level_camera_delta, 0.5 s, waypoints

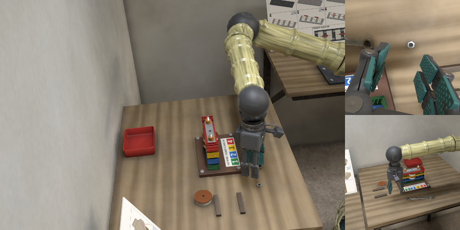R 150 881 986, -1 100 -1, -40 -1 -92, 52. Camera 951, -6 56 83, 99 11 0

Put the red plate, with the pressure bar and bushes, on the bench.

R450408558499566500500
